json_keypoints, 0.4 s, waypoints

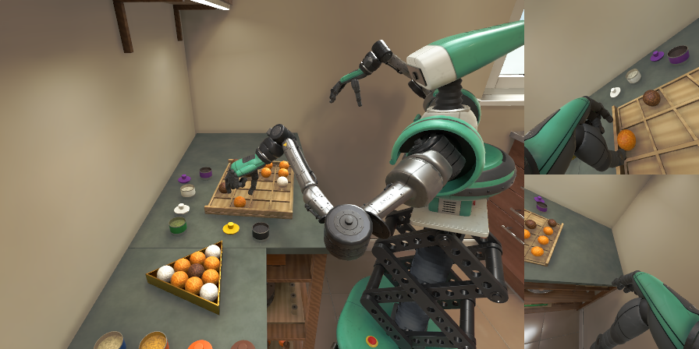R 421 -210 250, 0 0 -100, 100 0 0, 96, tips 15 -12 123, 21 106 124, 4 106 125, -13 107 122, -28 104 102. L 546 362 77, 11 9 -99, -78 -61 -14, 33, tips 15 -14 124, 15 -80 125, 6 -43 74, -9 -40 66, -21 -39 60. Camera 70 963 544, 48 -74 -47, -84 -54 -1
{"right": {"points": [421.2, -209.8, 369.8, 363.0, -209.8, 249.9, 479.0, -209.8, 249.7], "thumb": [14.9, -12.0, 123.1], "index": [21.1, 105.6, 124.2], "middle": [3.9, 106.3, 125.3], "ring": [-12.5, 106.7, 121.6], "little": [-28.1, 104.3, 102.2]}, "left": {"points": [532.5, 351.4, 195.7, 525.0, 345.6, 73.1, 566.2, 378.2, 80.5], "thumb": [15.1, -13.5, 124.5], "index": [15.2, -79.8, 125.4], "middle": [6.1, -43.3, 74.2], "ring": [-9.4, -40.1, 66.1], "little": [-20.9, -39.0, 59.9]}}

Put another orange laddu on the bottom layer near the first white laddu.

{"right": {"points": [420.8, -209.2, 370.4, 362.7, -209.2, 250.5, 478.7, -209.2, 250.4]}, "left": {"points": [533.7, 349.3, 188.9, 526.2, 343.2, 66.3, 567.5, 375.9, 73.7], "thumb": [15.2, -13.5, 124.5], "index": [15.3, -79.7, 125.4], "middle": [6.1, -43.3, 74.3], "little": [-21.1, -39.1, 59.4]}}
